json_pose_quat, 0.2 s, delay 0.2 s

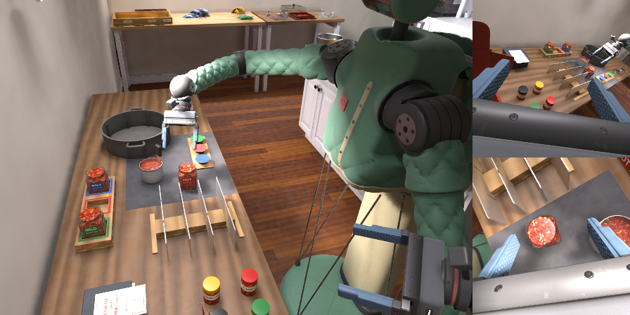R 682 -157 165, 12 58 -81, 98 -21 0, 96. L 415 547 359, 79 -59 -18, -57 -81 14, 110. Base. Camera 671 856 784, -16 -82 -56, -98 17 2
{"right": {"position": [0.682, -0.157, 0.165], "rotation": [0.195, -0.739, -0.598, -0.241], "gripper": 0.096}, "left": {"position": [0.415, 0.547, 0.359], "rotation": [0.246, 0.745, -0.190, 0.591], "gripper": 0.110}, "base": [0.000, 0.000, 0.000]}

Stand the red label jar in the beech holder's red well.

{"right": {"position": [0.659, -0.159, 0.124], "rotation": [0.216, -0.705, -0.630, -0.242]}, "left": {"position": [0.415, 0.546, 0.359]}}
